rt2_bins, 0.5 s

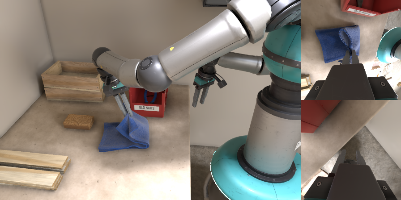R 339 -9 52, 17 -1 -99, -7 -100 0, 33. L 391 318 110, -20 -23 -95, -53 -79 30, 7. Camera -259 715 647, 67 -52 -54, -61 -79 0

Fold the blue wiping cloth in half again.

0 128 128 128 128 128 128 149 150 160 94 157 100 126 234
